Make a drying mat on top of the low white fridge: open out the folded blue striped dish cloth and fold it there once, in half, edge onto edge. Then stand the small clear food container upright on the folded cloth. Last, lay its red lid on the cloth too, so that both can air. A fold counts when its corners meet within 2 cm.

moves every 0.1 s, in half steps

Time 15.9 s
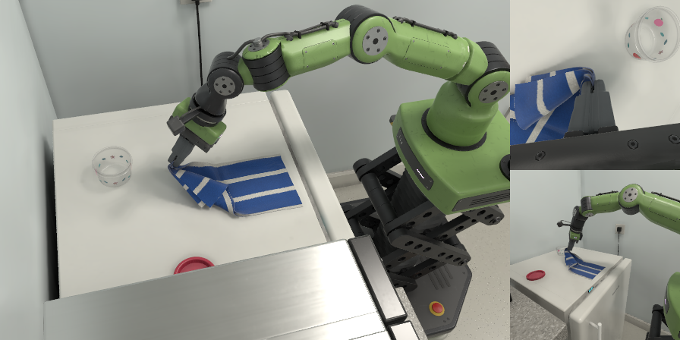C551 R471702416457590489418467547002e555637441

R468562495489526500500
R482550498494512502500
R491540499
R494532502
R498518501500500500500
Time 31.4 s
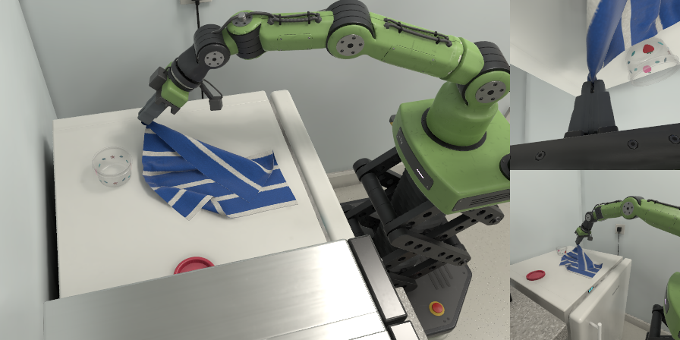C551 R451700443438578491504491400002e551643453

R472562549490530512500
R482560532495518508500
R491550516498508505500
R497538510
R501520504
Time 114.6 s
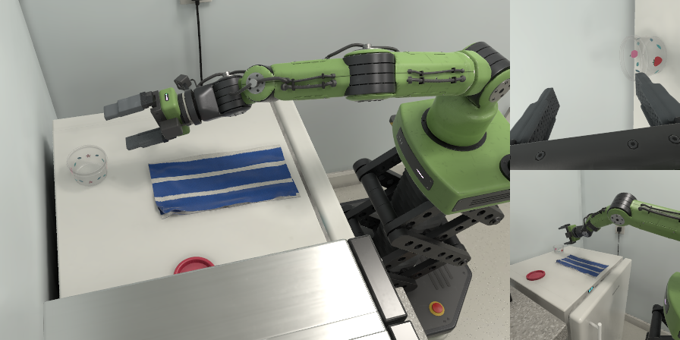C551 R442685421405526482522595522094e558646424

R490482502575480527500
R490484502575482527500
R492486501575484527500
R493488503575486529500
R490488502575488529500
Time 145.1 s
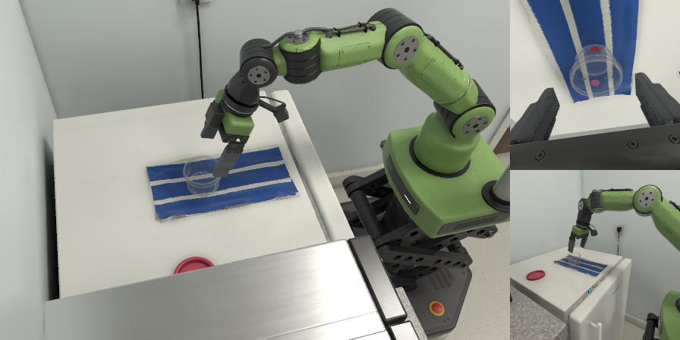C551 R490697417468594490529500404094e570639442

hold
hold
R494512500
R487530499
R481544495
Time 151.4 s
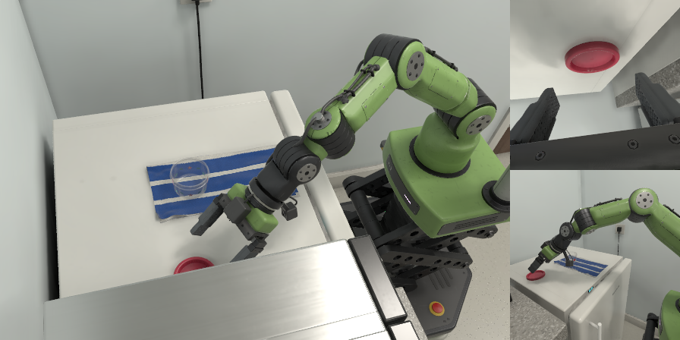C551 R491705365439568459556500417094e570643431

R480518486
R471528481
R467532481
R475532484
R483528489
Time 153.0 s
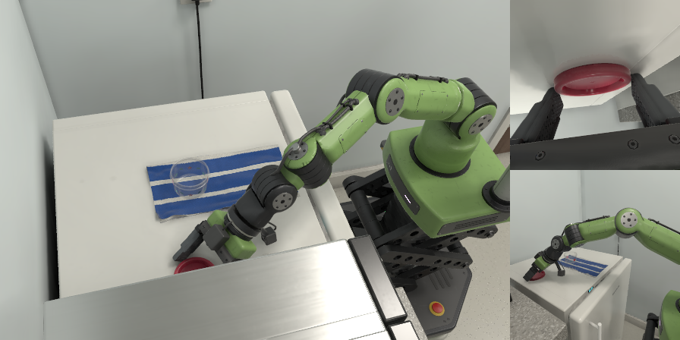C551 R482717359439568459556500417084e564657423

hold
R501500504500500500495
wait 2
R502478506
R507460512
R521450533500502500500
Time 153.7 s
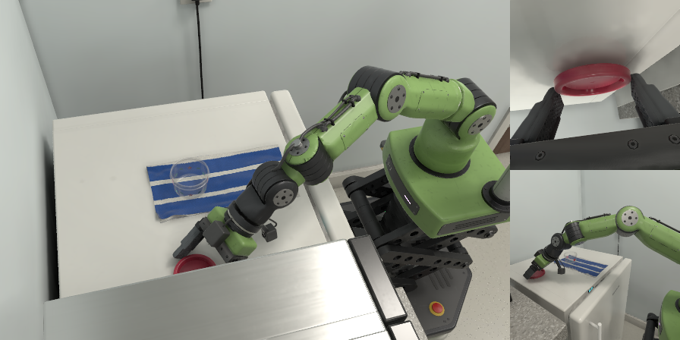C551 R483714359439568459556500417083e565655424

R538458554500506500500
R550472575500508500500
R556490585499508498500
R560498588499508498500
R558498589500510500500
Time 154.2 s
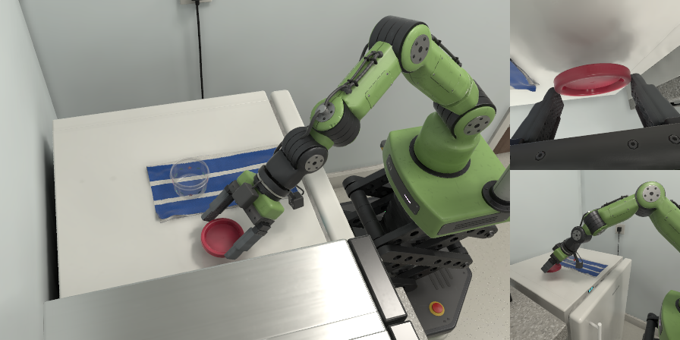C551 R495708378437568463550500413083e573637439

R554498591500512500500
R547498595499512498500
R537500602499514498500e535466547
R526502606502518499500e532472544
R515502606502518499500
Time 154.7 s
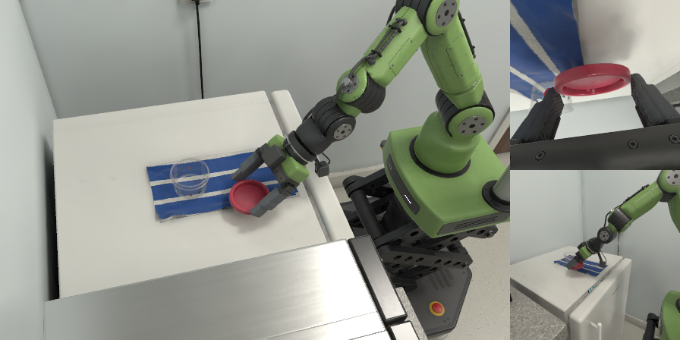C551 R507709403433568471539500408083e584626451

R509506602500518500500
R504520582500514500500
R501534553500508500500
R500534528500504500500
R502526510500502500511
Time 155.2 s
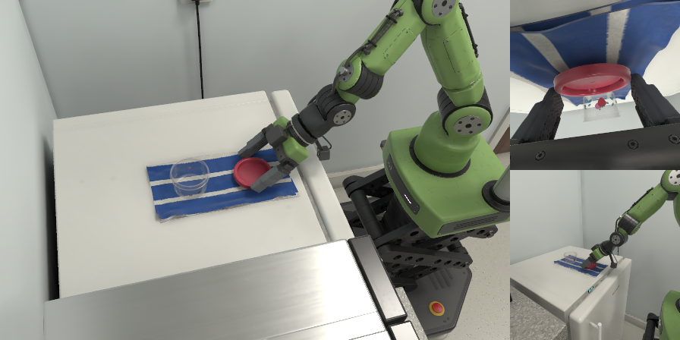C551 R508715421430568478529500404083e584625456

R503512503
hold
hold
hold
hold
R503476501
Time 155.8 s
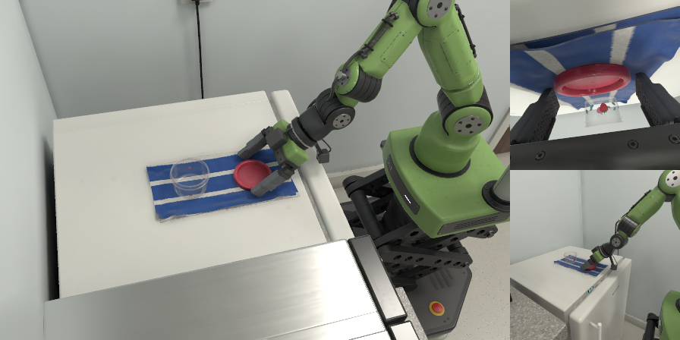C551 R508716421430568479529500404094e583626456

R505450502499500498500
R515426505502500489500
R521414505508500477500
R526406507514498463500
R532404505516498451500
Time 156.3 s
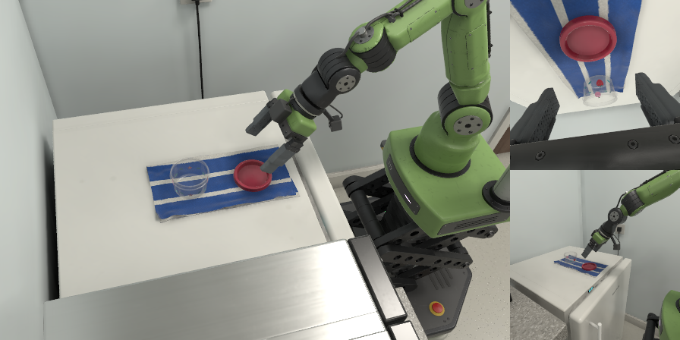C551 R513696422445582484529500404094e597619456

R530418506513498454500
R527438504511500466500
R517466504505500481500
hold
R501498502
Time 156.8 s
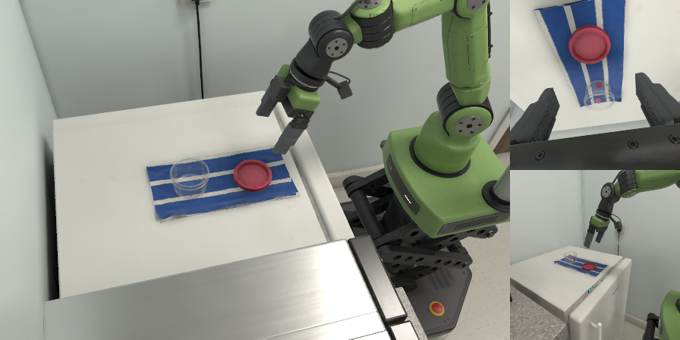C551 R517685423464593488530500405094e597619454

hold
hold
hold
hold
hold
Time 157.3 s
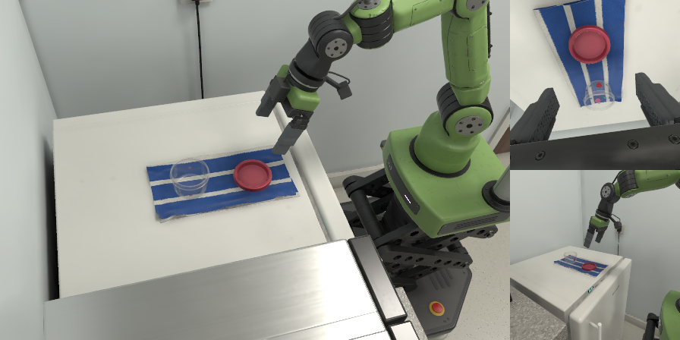C551 R517685423464593488530500405094e597619454

hold
hold
hold
hold
hold
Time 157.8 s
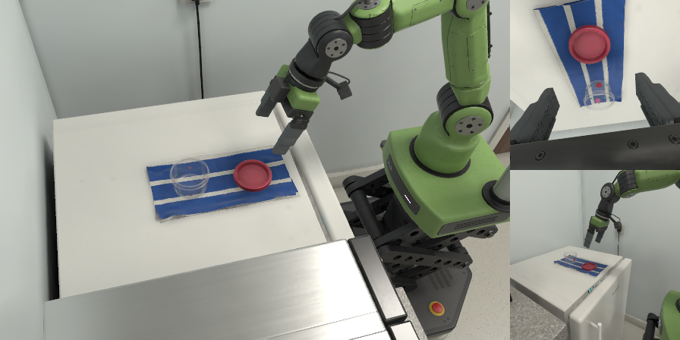C551 R517685423464593488530500405094e597619454

done
